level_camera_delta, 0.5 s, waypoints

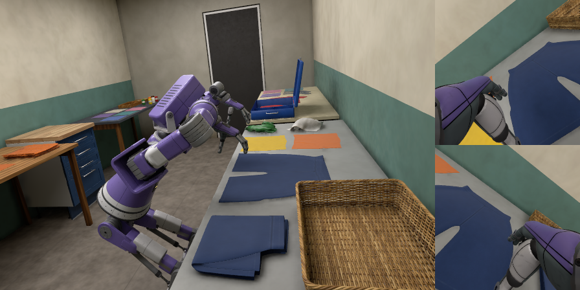R 18 416 1304, 0 100 0, 98 0 -22, 96, tips 15 -12 123, 21 106 124, 4 106 125, -13 107 122. L 71 382 1708, 0 100 0, -98 0 22, 96, tips 15 12 123, 21 -106 124, 4 -106 125, -13 -107 122. Base. Camera 608, -3 28 96, 99 12 0

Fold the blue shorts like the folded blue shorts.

R500500500 L500500500 B527520665
